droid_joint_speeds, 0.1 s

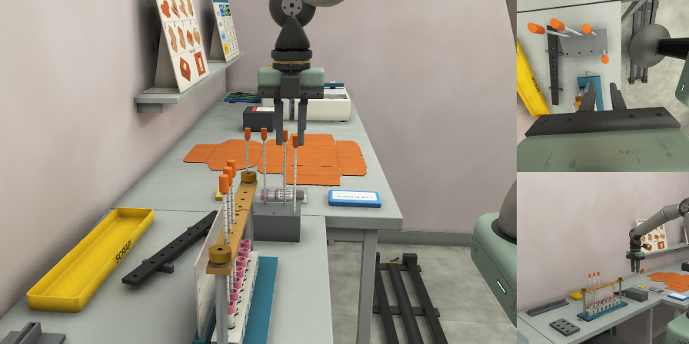R joints 13 12 13 108 -3 60 -89, 482 -17 220, 0 0 -100, -100 0 0, 26. Torso joints 533. Camera 451 895 442, 9 -95 -30, -100 -9 0

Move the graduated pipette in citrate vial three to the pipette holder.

[-0.36, 0.18, 0.15, -0.31, -0.08, 0.15, 0.53, 0.77, 0.000]
